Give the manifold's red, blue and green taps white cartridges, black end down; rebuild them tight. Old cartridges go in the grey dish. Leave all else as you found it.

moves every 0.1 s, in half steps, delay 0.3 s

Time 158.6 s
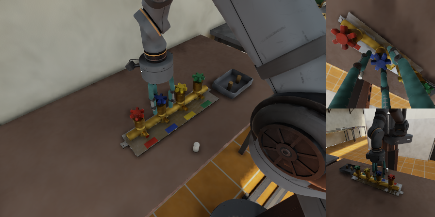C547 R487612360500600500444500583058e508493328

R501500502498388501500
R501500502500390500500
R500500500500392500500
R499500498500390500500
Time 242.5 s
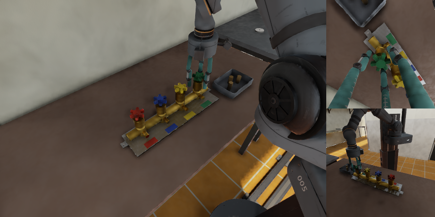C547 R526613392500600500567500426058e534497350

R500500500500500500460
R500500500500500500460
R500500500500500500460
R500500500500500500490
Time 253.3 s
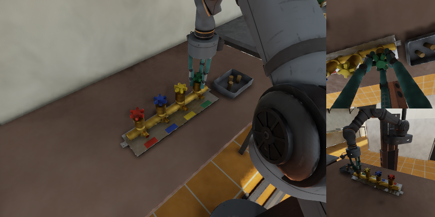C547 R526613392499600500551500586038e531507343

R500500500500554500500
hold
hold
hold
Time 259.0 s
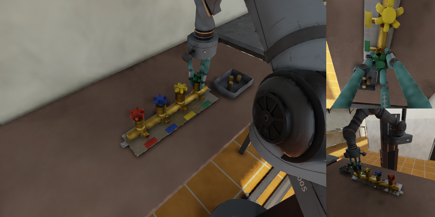C547 R526613392500600500401500511038e532502346

R500500500500612500500
R500500500500610500500
R500500500502598499500
R500500500502576499500
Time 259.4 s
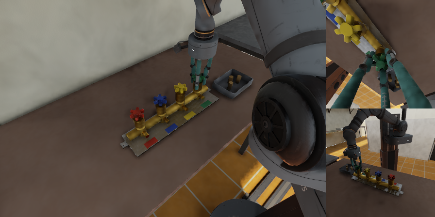C547 R526613392500600500441500580038e532504345

R500500500500558500500
R500500500499550498500
R500500500499542498500e496510491
R500500500500532500500
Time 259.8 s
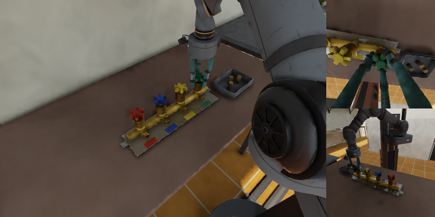C547 R526613392499600500502500600038e532506344

R499500498500524500500
R500500500499518498500
R500500500499512498500
R500500500500508500500
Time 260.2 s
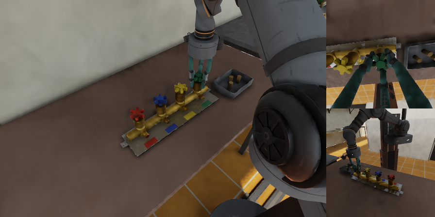C547 R526614392499600500529500596038e531508343

R500500500500508500500
hold
R500500500499506498500
R500500500499506498500
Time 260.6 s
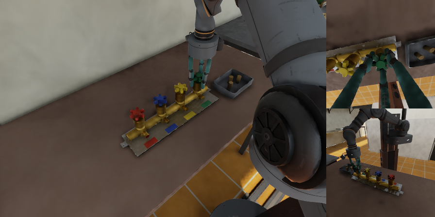C547 R526614392499600500537500593038e531508343

R500500500500506500500
R500500500500506500500
R500500500499506498500
R500500500500506500500
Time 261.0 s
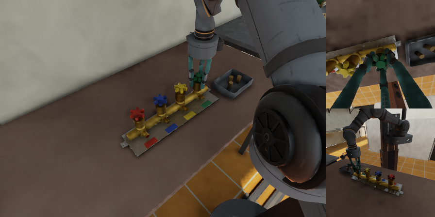C547 R526614392499600500539500592038e531508343

R500500500500508500500
hold
R500500500500508500500
R500500500500512500500
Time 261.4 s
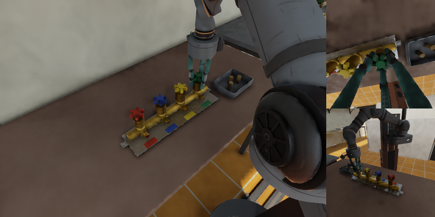C547 R526614392499600500542500591038e531508343

R500500500500514500500
R500500500500498500500
hold
hold
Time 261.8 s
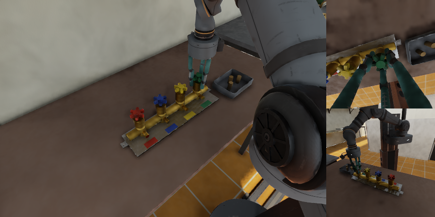C547 R526614392499600500545500589038e531508342

hold
hold
R500500500500498500520
hold
hold
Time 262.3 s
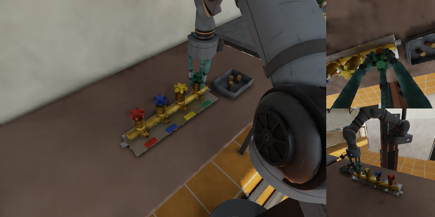C547 R526614392499600500545500589038e531508342

hold
hold
hold
R500494500
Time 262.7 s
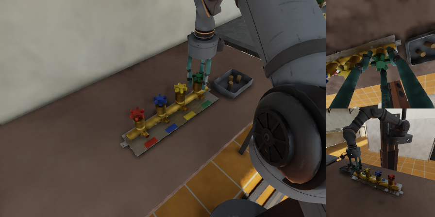C547 R526614392499600500544500590057e531508342

R500474500
R500448500
R500422500
R503406497
R511404486
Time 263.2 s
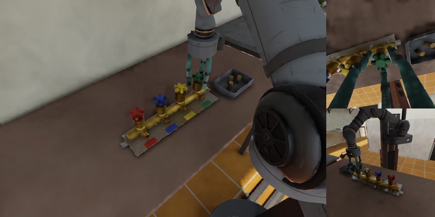C547 R526611392499600500544500590058e531506342

R525414472
R540434452
R548456440
R541474449
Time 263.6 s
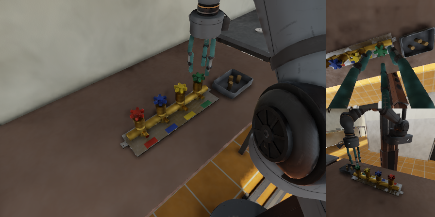C547 R527593391499600501544500590058e532495336

R526486469
R511496486497500497500
hold
R500500500499500498500
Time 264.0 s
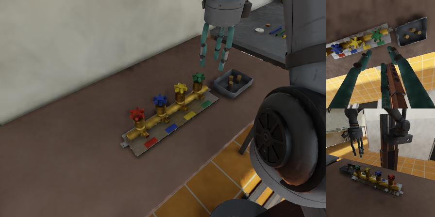C547 R536581380499600501544500590058e537485325

R500500500
hold
R497504503500500500460
R489514514500500500460
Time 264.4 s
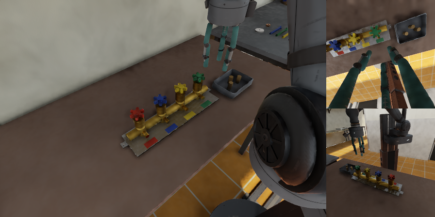C547 R537581378500600500544500590058e537484324

R479526527500500500460
R468538541500500500460
R460550548500500500460
R462556547501500502464
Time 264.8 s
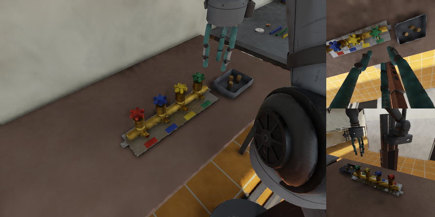C547 R536582379500600500544500590052e537485325

R469554538
R482542523
R491530510
hold
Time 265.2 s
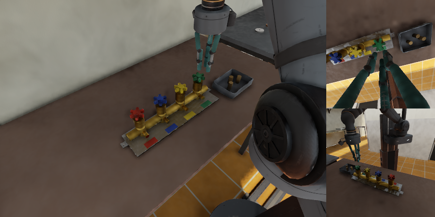C547 R529592389500600499544501590018e533494336

R500502500
hold
hold
R499502498
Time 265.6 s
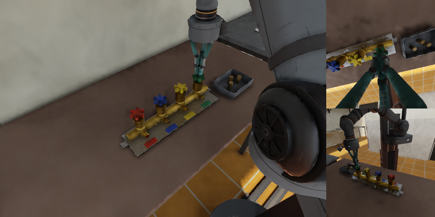C547 R526599392500600500544501590002e532499339

R499504498
R500508500
R500510500
R500512500
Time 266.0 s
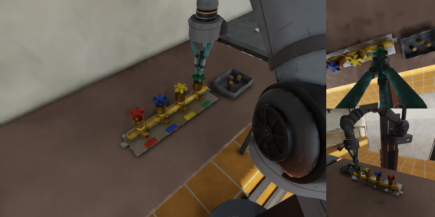C547 R526599392500600500544500590002e532499339

R500512500
R500512500
R500514500
R500518500
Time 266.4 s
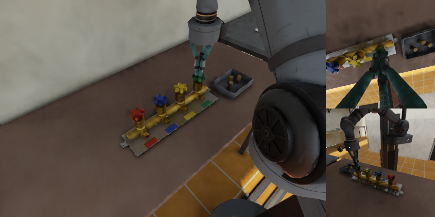C547 R526601392500600500544500590002e532500340

R500522500
R500528500
R500532500
R499502503
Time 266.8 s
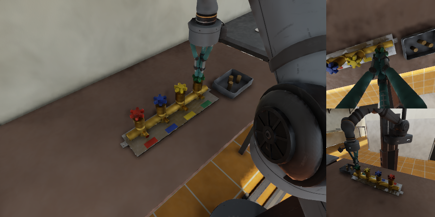C547 R526601392499600501544500590002e532501340

hold
hold
hold
hold
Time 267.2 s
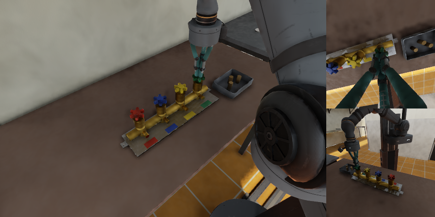C547 R526601392499600500544500590002e532501340

hold
R500482496499500498540
R502458495499500498540
R510432487500500500540
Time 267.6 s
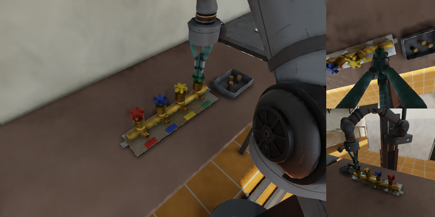C547 R526601392500600500544500590002e532501340

R524422474500500500540
R539432454500500500540
R547452442500500500533
R538472448
